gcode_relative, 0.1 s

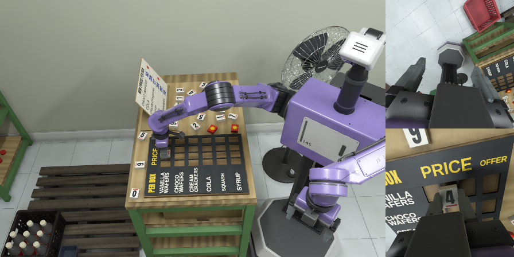R 386 -583 64, 0 0 -100, -76 -65 0, 33. L 500 100 404, 0 0 -100, 0 -100 0, 94. Base. Camera 984 149 1262, -49 -45 -75, -64 77 -5

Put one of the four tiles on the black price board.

T1 G91 G1 X0.0 Y-0.1 Z-4.9 A0.0 B0.0 C0.0 S1.4
